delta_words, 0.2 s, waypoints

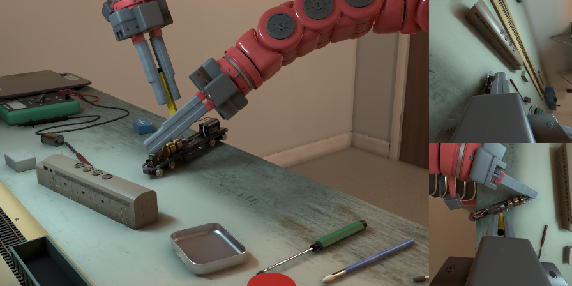R -77 193 801, 30 94 -15, -82 17 -54, 10. L -91 240 711, -78 57 -28, -61 -78 11, 0. Camera 1140, -1 32 95, 100 3 0

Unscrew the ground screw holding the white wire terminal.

R left 1 down 2 near 1 tipnear 1 ccw 3 tipleft 1 close 9 L down 1 tipaway 1
